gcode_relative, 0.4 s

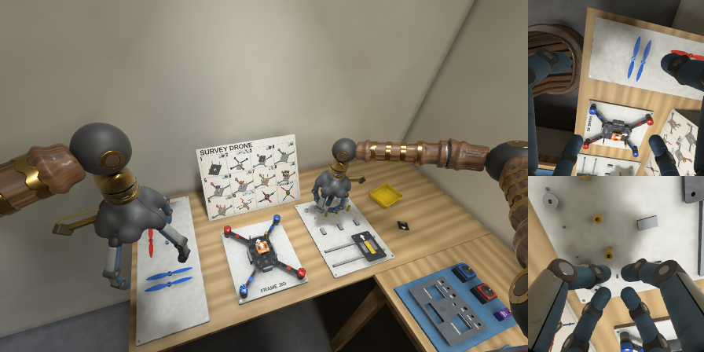R 655 -331 81, 0 0 -100, -50 86 1, 25, tips 0 -22 179, 23 0 179, 0 23 179, -23 0 179. L 495 292 320, 0 0 -100, 54 84 0, 150, tips 0 85 179, 85 0 179, 0 -85 179, -85 0 179. Base. Camera 116 170 852, 68 -28 -68, -33 -94 6

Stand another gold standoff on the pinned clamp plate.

T1 G91 G1 X3.6 Y-21.7 Z-5.4 A0.0 B0.0 C0.0 S25.6
T2 G91 G1 X0.1 Y-0.3 Z0.0 A0.0 B0.0 C0.0 S150.0
